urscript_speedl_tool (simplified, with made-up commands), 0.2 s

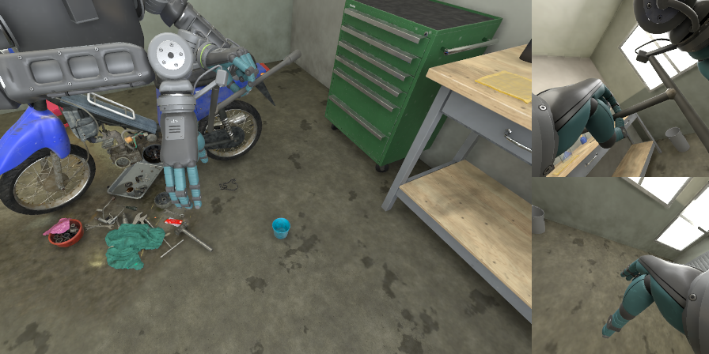R -135 387 372, 7 100 7, -1 7 -100, 96, tips 15 -12 123, 21 106 124, 4 106 125, -13 107 122. L -33 301 561, 60 64 -47, -51 77 39, 0, tips 16 -35 106, 19 -54 107, 6 -45 63, -10 -43 56. Base. Camera 1370, 0 72 70, 100 0 0

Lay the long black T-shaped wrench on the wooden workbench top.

right: speedl(in_tool([0.000, 0.000, 0.000, 0.00, 0.00, 0.00]), a=5)
right: rq_move(0)
right: set_thumb([0.000, 0.000, 0.000])
right: set_index([0.000, 0.000, 0.000])
right: set_middle([0.000, 0.000, 0.000])
right: set_ring([0.000, 0.000, 0.000])
left: speedl(in_tool([0.000, 0.000, 0.000, 0.00, 0.00, 0.00]), a=5)
left: rq_move(255)
left: set_thumb([0.000, 0.000, 0.000])
left: set_index([0.000, 0.000, 0.000])
left: set_middle([0.000, 0.000, 0.000])
left: set_ring([0.000, 0.000, 0.000])
set_base([0.070, 0.174, 0.04])
